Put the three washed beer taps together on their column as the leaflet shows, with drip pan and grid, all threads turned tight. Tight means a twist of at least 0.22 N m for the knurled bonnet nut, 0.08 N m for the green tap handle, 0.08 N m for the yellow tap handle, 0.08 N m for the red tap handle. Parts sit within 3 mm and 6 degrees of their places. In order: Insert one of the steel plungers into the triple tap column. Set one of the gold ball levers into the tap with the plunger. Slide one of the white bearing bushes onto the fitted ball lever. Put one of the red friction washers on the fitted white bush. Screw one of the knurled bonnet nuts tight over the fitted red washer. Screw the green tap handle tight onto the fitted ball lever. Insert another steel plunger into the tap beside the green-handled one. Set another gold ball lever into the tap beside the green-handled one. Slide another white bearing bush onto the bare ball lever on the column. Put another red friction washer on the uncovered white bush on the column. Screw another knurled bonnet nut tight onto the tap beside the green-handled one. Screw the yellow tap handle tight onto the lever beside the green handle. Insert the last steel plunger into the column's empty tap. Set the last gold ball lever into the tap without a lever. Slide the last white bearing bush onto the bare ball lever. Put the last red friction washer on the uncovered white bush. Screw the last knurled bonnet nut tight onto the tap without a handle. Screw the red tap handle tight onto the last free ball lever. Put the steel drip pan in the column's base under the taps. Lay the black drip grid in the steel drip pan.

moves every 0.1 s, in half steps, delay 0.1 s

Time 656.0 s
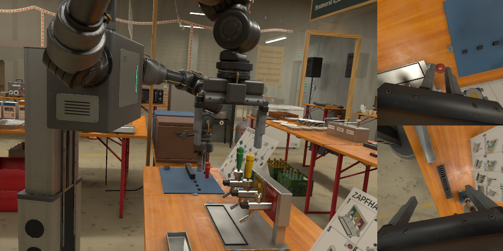C509 R518533402500600500600500508110e470445366 L517598576501600500536500593023e508505631

L537466367e588458366
L538466368e574458365
L543466370e555464369
L545466373499498501500
L559464376
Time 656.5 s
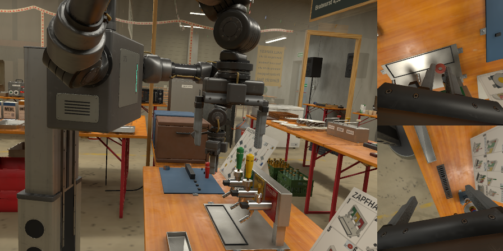C509 R518533402500600500600500508110e470445366 L527589542500600501536499593023e530494596

L573464385
L583464390
L587464394
L586466398e500474388
L580472407500500497500
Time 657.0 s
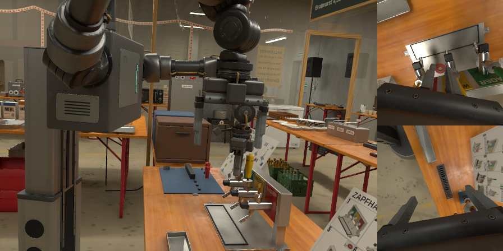C509 R518533402500600500600500508110e470445366 L546580512499600500535500594023e535489567

L560490430
L540506455
L520516481
L507518499
L501512504
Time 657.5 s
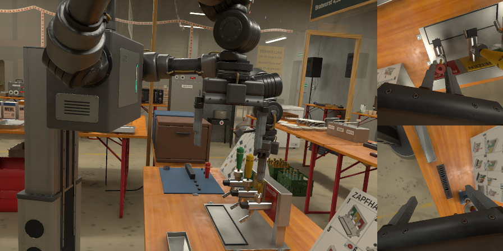C509 R518533401500600500600500508110e470445366 L559578495500600500535500594023e534488546

hold
hold
L499500499
hold
hold
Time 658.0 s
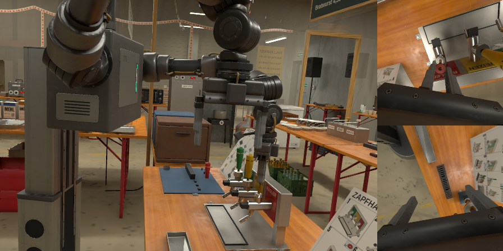C509 R518533402500600500600500508110e470445366 L560580495500600500535500594023e534489546

L501506501
L500512500
L500514500
L500512500
L499508501
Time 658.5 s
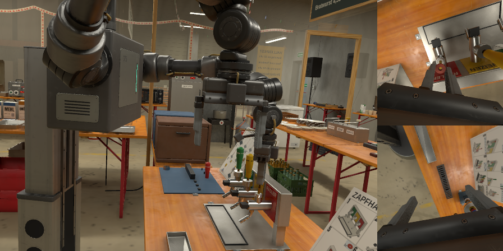C509 R518533402500600500600500508110e470445366 L560581495500600500535500594023e534491546

L499504501
hold
hold
L500508500
L500520500
